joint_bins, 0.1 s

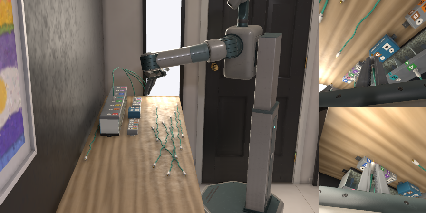R joints 68 37 -80 77 83 -56 -20, 760 -181 97, 27 40 -88, -83 56 0, 10. L joints 80 38 -93 116 58 -76 67, 620 133 160, 37 -9 -92, 26 96 1, 10. Torso joints 788. Base. Camera -505 2385 827, 40 -87 -29, -91 -42 1

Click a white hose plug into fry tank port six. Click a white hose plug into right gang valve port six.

123 129 130 131 117 142 142 0 125 122 128 130 114 120 144 1 128 128 128 128
